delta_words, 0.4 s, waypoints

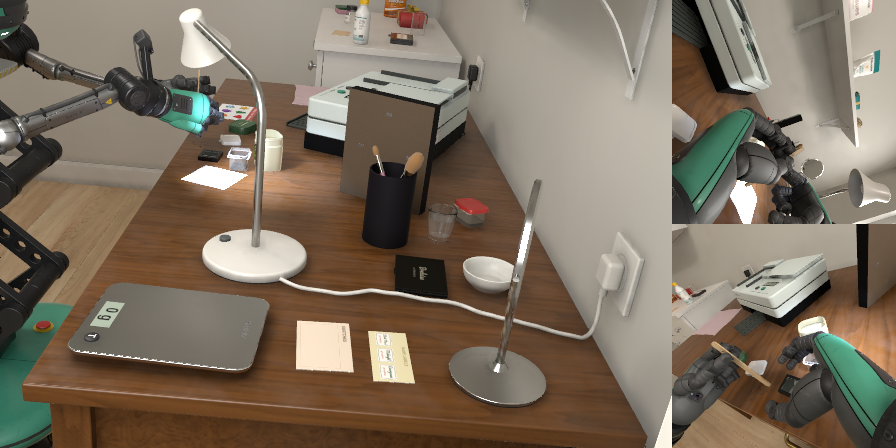R -248 431 1442, -11 53 84, 99 1 12, 52, tips 15 14 124, 24 81 125, 6 81 125, -10 40 66, -22 39 60. L -251 384 1518, 33 -33 -88, -94 -8 -32, 0, tips 14 -42 124, 23 -54 125, 6 -53 125, -11 -43 56, -22 -42 51. Base. Camera 529, 4 41 91, 100 -9 0

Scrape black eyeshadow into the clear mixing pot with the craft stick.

R left 1 down 7 away 3 tipnear 17 cw 3 tipright 1 open 2t500499500i500501500m500501500r500499500l500500500 L right 20 down 10 away 22 tipnear 2 ccw 11 tipleft 12t501483493i498508496m500509495r500500500l500500500 B500500500
